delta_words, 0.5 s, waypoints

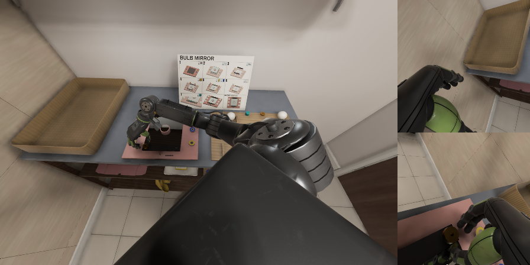R -277 575 334, 0 100 0, -83 0 -56, 33, tips 15 23 125, 24 71 126, 6 70 125, -10 40 66, -22 40 59. L -487 169 40, 0 100 0, 69 0 -72, 96, tips 15 12 123, 21 -106 124, 4 -106 125, -13 -107 122, -28 -104 102. Base. Head -44 55. Camera 619, 0 82 57, 100 0 0

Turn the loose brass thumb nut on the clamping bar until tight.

R right 30 up 1 near 25 tipaway 0 close 1t500500500i500500500m500501500r500500500l500500500 L right 2 up 1 near 1 tipaway 0 B500500500 E501500
